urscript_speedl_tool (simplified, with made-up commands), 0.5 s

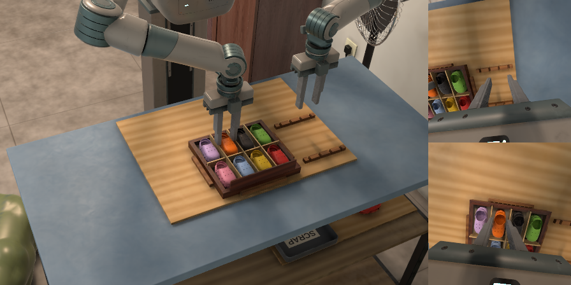R 73 1064 1185, 0 100 0, 90 0 44, 38. L 314 1018 1303, 0 100 0, 90 0 44, 46. Base. Camera 1118, 3 68 74, 100 -4 0

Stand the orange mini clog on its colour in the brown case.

right: speedl(in_tool([0.003, -0.002, -0.036, 0.00, 0.00, 0.00]), a=5)
right: rq_move(163)
left: speedl(in_tool([0.000, 0.000, 0.000, 0.00, 0.00, 0.00]), a=5)
left: rq_move(163)
set_base([0.000, 0.000, 0.000])
